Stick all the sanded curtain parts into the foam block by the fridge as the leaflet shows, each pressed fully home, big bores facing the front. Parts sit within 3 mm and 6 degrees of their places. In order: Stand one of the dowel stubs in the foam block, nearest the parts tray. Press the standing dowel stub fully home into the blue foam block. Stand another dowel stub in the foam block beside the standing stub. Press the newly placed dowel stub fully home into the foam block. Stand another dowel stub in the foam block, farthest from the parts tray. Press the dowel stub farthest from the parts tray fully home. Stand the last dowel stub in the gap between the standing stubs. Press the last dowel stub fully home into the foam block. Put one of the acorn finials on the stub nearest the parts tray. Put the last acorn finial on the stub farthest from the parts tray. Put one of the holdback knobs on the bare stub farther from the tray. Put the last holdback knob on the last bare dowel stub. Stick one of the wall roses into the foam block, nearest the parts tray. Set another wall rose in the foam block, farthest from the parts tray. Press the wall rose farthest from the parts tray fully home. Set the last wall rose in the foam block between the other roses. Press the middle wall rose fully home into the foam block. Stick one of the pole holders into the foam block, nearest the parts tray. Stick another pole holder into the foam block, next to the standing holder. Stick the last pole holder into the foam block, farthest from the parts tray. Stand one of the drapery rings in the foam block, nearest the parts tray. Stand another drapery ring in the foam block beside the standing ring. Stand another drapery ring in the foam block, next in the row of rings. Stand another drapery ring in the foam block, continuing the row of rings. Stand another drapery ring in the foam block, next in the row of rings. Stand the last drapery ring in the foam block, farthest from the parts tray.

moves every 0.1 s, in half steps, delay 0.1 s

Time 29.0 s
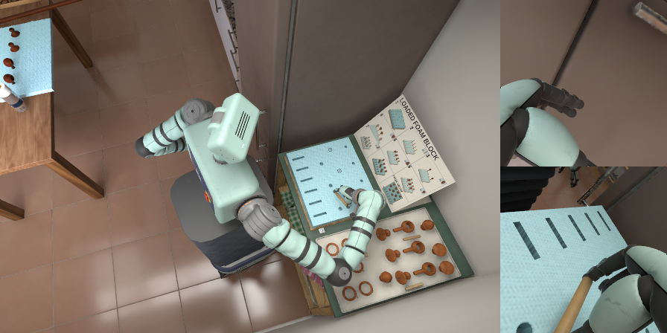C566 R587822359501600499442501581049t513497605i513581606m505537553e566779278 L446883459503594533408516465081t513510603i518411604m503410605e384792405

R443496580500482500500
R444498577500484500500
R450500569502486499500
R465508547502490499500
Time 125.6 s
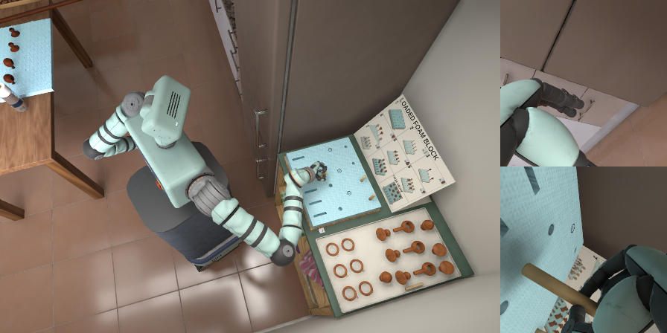C566 R574816382578561486518501598002t515528590i515547591m506537554e522781295 L381883468498594533415516449081t513510603i518411604m503410605e330792404

Rm500500502
Rm500500503
B503498503
B511490510
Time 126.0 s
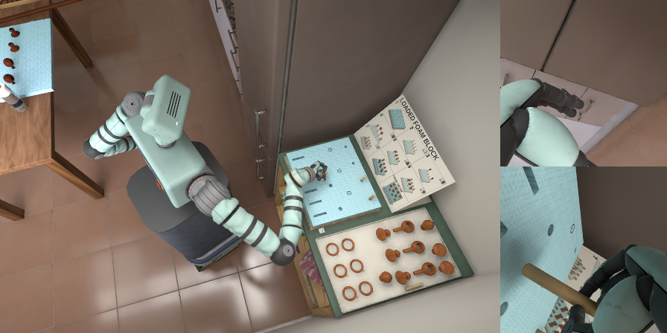C566 R574816382578561486518500598003t515527590i515548592m506537555e522781295 L381883468498594533415516449081t513510603i518411604m503410605e330792404

B521480519
B530471528
B537465534
B540463536
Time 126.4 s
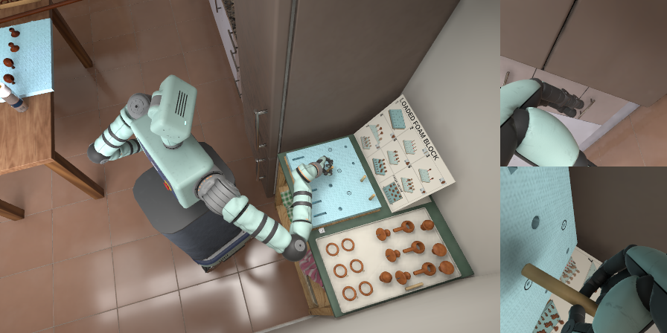C566 R584815390579561490512500599003t515527590i515548592m506537556e538781299 L387883464496594533418516445081t513510603i518411604m503410605e340792397

B539465534
B534470530
B525477523
B514486513
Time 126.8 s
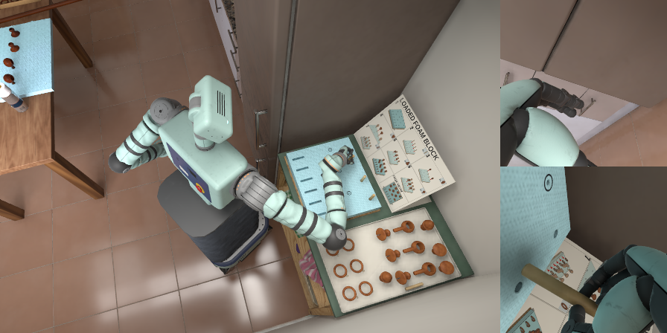C566 R607817404579562498502500600003t515527590i515548592m506537557e568781310 L403883458492594533424515436081t513510603i518411604m503410605e361792387

hold
hold
hold
hold
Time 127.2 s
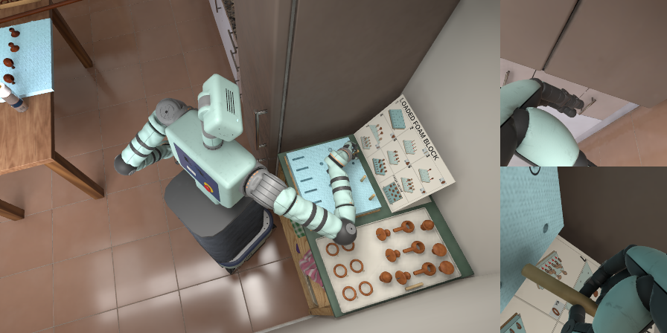C566 R610816408579561500500500600003t515527590i515548592m506537557e574781312 L405883457492594532426516435081t513510603i518411604m503410605e366792385

hold
hold
hold
hold
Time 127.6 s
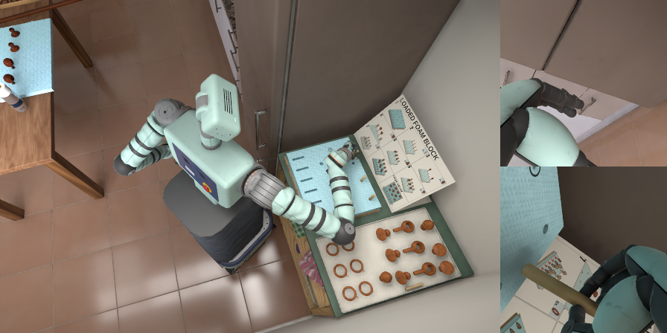C566 R611817408579561500500500600003t515527590i515548592m506537557e574781312 L405883457491594532426516435081t513510603i518411604m503410605e366792385

hold
R503498490501480486500
R510502481502460474500
R508510481504462478500
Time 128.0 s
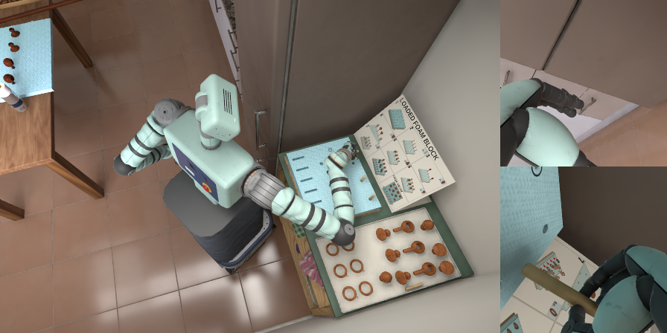C566 R611816407582558505494500600003t515527590i515548592m506537557e574779310 L405883457492594532426516435081t513510603i518411604m503410605e366792385

R503514486503474484500t501503499i501496499
R501510492501486492500t501502499i501497499
R500502500
hold
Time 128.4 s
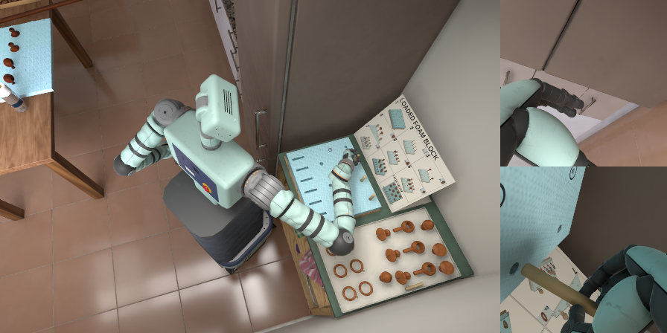C566 R612819404585547524473500596003t515527590i516548592m506537557e571777303 L405883457492594533426516435081t513510603i518411604m503410605e366792385

hold
R500472500500498500500
R498444498502494498500
R498420498502482498500
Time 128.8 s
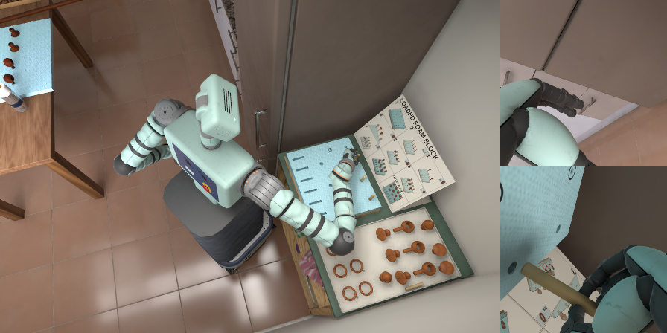C566 R612816404585547524472500596003t516527590i516548592m506537557e571775303 L405883457492594532426516435081t513510603i518411604m503410605e366792385

R500410496502468496500
R503428494505454494500
R503454494505444494500t500503499i500497498
R505478492507440495500i500496498m500500499
